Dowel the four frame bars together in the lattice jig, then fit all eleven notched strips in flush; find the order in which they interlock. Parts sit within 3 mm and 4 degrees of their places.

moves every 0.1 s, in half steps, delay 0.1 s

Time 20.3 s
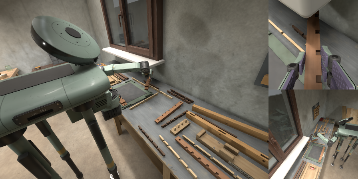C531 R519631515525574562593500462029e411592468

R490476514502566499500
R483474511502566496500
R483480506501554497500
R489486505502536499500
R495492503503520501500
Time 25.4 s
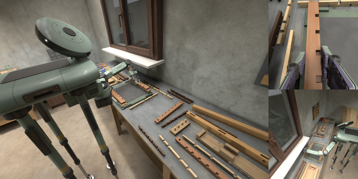C531 R491656539538572442416500445029e408620506

R500510500
R500510500
R500510500
R499508503
R497504507
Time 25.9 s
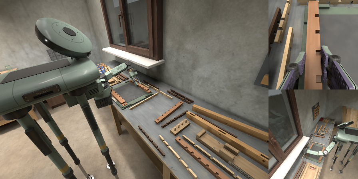C531 R491659539538572442416500445029e408622506

R495502508
R496504505501500502500
R498506504
R500506500504500502500
R502506499
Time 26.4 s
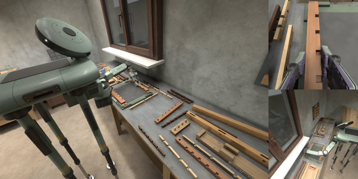C531 R490660540537573443416500445029e409622506

R502506499
R502508499501500502500
R502510499
hold
hold
R500506500500500500512
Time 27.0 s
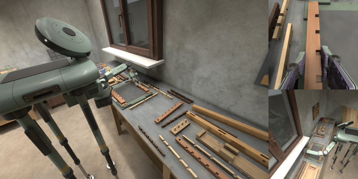C531 R491661540536574444416499445029e409622507

R500502500
hold
hold
hold
hold
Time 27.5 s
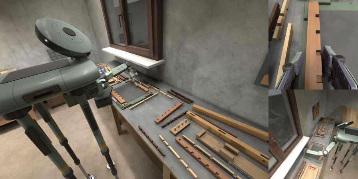C531 R491661540536574444416500445041e409622506

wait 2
R501476497503494493500
R504450491508488490500
R513438457512490493500
R524446421512496500504
R533464399510500505500e461472487
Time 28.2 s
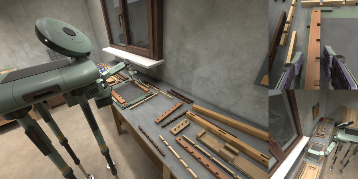C531 R493651533543576451420507440041e399618503

R537480389510500508500e475470490
R541492385507502507500e487476494
R544496385507502507500
R544498385507502507500
R543498384509502506500
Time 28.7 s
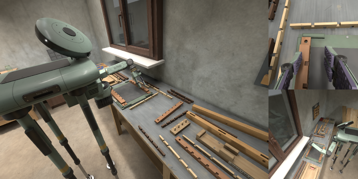C531 R503647504537583458419507441045e396611502

R544498385509500506500
R543498388507500507500
R543498388507502507500e552450512
R545498384507502507500
R544498385509500506500
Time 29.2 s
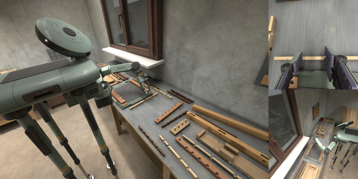C531 R515646473531588465418506443045e408598505

R544498385509500506500
R543496388507502507500
R545496387507502507500
R543498388509500506500e622476492
R544498385509500506500e637510492
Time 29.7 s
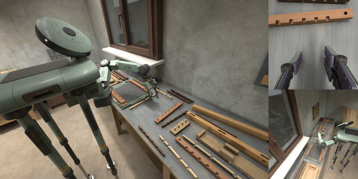C531 R526645442524593472418504444045e437585504

R545498384507500507500e642502477
R544496390509500506500e639498462
R543496388509502506500e635494448
R543498388506502506500e635510437
R543498388509500506500e627504425
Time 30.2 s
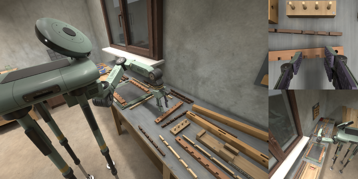C531 R538645411517597480417503445045e475586492

R541498389509500506500e616496411
R544496385509500506500e613510401
R543498388509500506500e601514394
R543498384509500506500
R542496386508500505500
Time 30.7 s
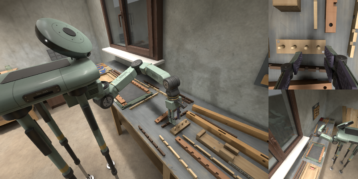C531 R550644381510599489417502445045e505587464

R543496388508500505500
R543498388509500506500
R543498388507502507500
R543500388506502506500
R540518402508500505500
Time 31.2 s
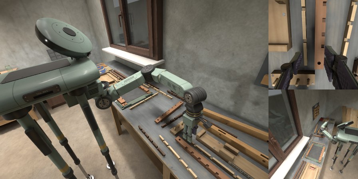C531 R561643350502600496416500445045e518588427

R531538422507500503500
R519548455
R509546487
R504530502
hold
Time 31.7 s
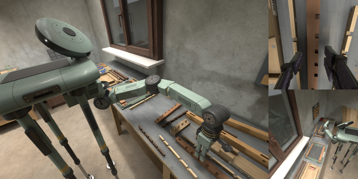C531 R567653336500600500416500445045e519595413

hold
hold
R500518500
R500536500
R498544501
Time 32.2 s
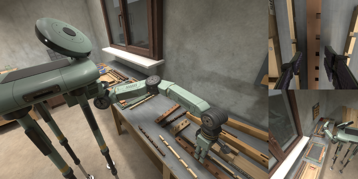C531 R567658336500600500416500445045e520597413

R500538500
R500528500
R500520500
R500510500
hold
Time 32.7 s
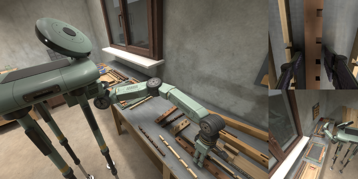C531 R567664336500600500416500445045e521600414

hold
R500498500500500500460
R500498500500500500460
R500500500500500500460
R500500500500500500461
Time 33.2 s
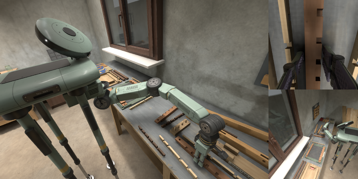C531 R567664336500600500416500445031e521600414

hold
hold
hold
hold
hold
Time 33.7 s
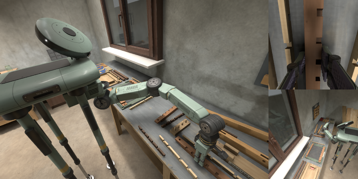C531 R567664336500600500416500445029e521600414

hold
R500472500
R500440500
R498406504
R492392514500498500500
R473416548500490500500
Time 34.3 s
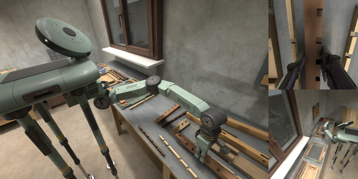C531 R566650336501600500416500445029e519591414

R452452582500482500500
R442482603499478503500
R436494609499478503500
R433502608501478502500e473508623
R433502611501478502500e467516620
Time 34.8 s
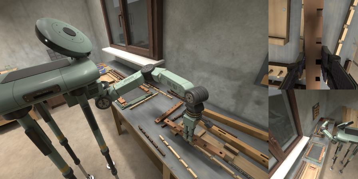C531 R552640360502600499427501432029e512584446

R438502608499478503500
R438500608499478503500
R438500608501478502500
R436502609501476502500
R434502610501476502500
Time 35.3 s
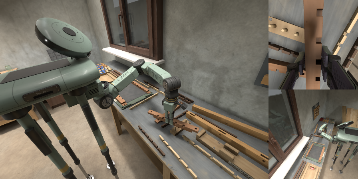C531 R535640389502600499443500418029e495583475

R434500610501478502500
R434500610499478503500
R435502607499476503500e389516579
R434502610501476502500e380522573
R436500609500478500500
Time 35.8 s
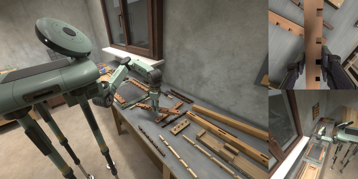C531 R518641418502600499462500408029e466586497

R437500606500478500500
R436500609501478502500e357512535
R436500609501478502500e354516523
R436500609500478500500e354528512
R436502609500476500500e362540502
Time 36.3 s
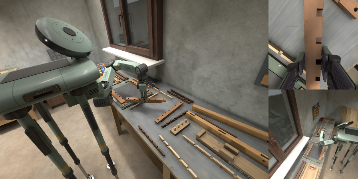C531 R501640447503600499481500402029e427592506

R436500609500476500500e369540490
R436500609501478502500e374520475
R437500610501478502500e375492458
R437500610500476500500e383482448
R436500609502476499500
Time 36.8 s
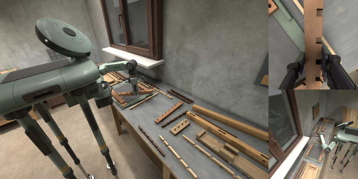C531 R484641477503600499502499400029e393596498

R434500610502478499500
R436500609500478500500e434490454
R437500610501478502500e446476456
R437500610503476501500
R437500610502476499500
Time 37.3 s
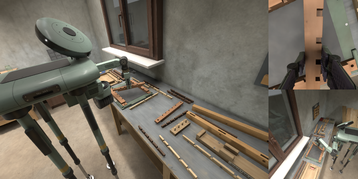C531 R466641506503600500523499403029e376596488

R435500611502478499500
R435500607503478501500
R438500608503478501500
R439500609502478499500
R439506607502478499500
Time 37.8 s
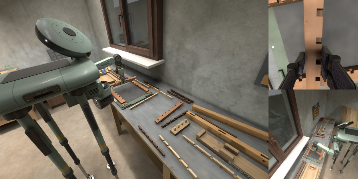C531 R449641535504600501543499410029e373598486

R446528595503480501500
R457550579501484502500
R478558547501490502500
R495552518
R502530503
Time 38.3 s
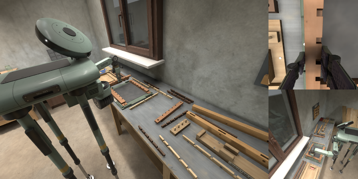C531 R438650554503600501555499417029e375603488

hold
hold
R502500499
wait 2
R500502500
R500506500
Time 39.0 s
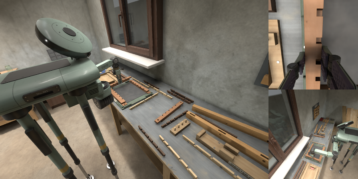C531 R438653554503600502555500417029e375604488

R502510499
R502510499
R500510500502500499500
R500510500
R500512500
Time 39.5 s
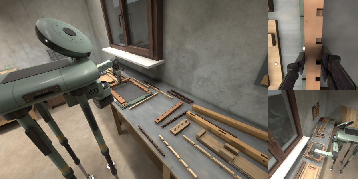C531 R438656554504600502555500417029e374606488

R499510498
R495508496
R495508496
R496510498
R499510498498500501500
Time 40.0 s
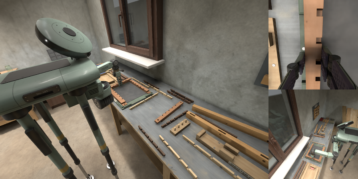C531 R438659554504600503555500417029e373607488

R502510499498500504500
R503510498496500505500
R505508497498500504500
R503508498
R503510498
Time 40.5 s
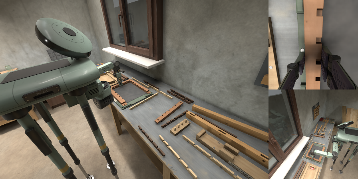C531 R438661554500600501555501417029e375607489

R502510499
hold
hold
R502506499500500500512
R500504500
R500502500
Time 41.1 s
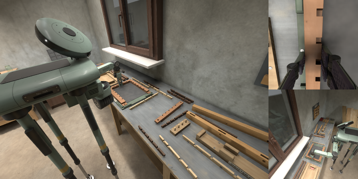C531 R439662554500600501555501416034e375608489

hold
hold
hold
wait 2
R500474500
R501446497500500500504
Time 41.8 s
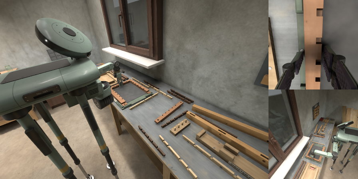C531 R438661554500600501555500417041e375606489

R510420486
R523412473
R547438447500498500500
R567476422
R578496413
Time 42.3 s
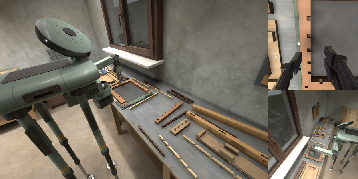C531 R446643545500600502556501417045e376597488

R581500411497498499500
R578500411e522498517
R578502411e529494520
R580502410499498498500e537488522
R580500410
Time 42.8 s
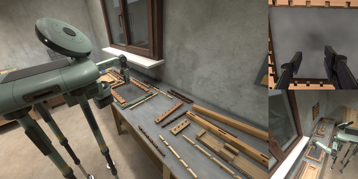C531 R467643521500600501557501418045e383594492

R578500411499498498500
R580502410498498501500
R580502412
R580500410497498499500
R577500412
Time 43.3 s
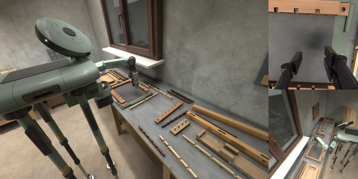C531 R489643497499600501558501419045e401588499

R578500411499498498500
R581500411e601482517
R580500410499498498500e606510523
R578500413e609514516
R580500412499498498500e615500503
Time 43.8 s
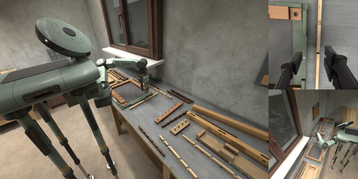C531 R510643473500600501560500420045e428585504

R580500412e612488491
R578500411499498498500e621516490
R578500411e621520483
R580500410e617506469
R578500411500498500500
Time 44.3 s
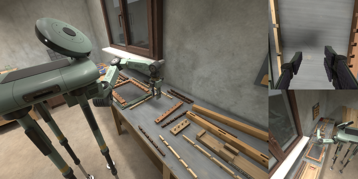C531 R531643449500600500561500421045e461586500

R577504412
R568522424499498498500
R558540438
R533548465
R511544488
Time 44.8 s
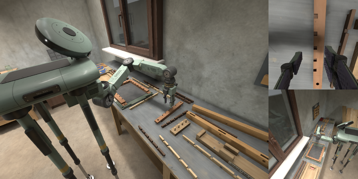C531 R549649428499600500562501422045e483588488

R501526502
hold
hold
hold
R499518503
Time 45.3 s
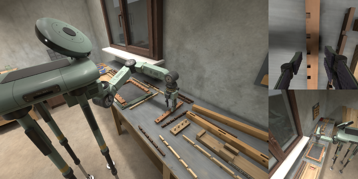C531 R550654427500600500562500422045e483589489

R500538504
R499544503
R500538500
R500530500
R500520500
